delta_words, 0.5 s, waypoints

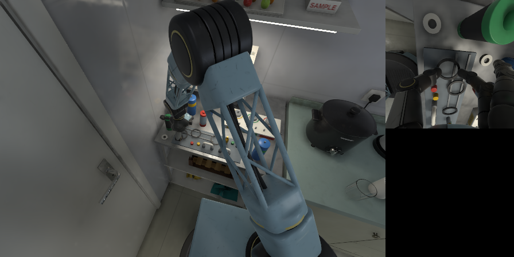R -59 827 577, 5 99 15, 25 -16 96, 36, tips 0 -31 176, 30 105 172, 0 28 178, -30 105 172. Base. Camera 1674, 0 81 59, 100 0 0

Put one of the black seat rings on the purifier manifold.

R right 2 up 23 close 15t500506499i500490504m500489497r500490504 B500500500
